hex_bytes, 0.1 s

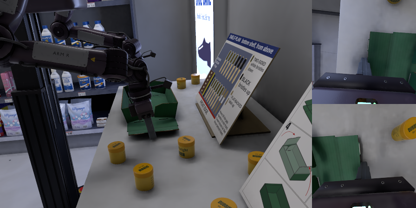R -42 372 744, 18 98 -8, 9 -9 -99, 0. L -93 373 1313, 17 98 11, 9 9 -99, 0. Base. Camera 389, -3 34 94, 100 8 0

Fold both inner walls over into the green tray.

8057DB7B98287FF806FFF7FE8297C1800800800FF0800800800
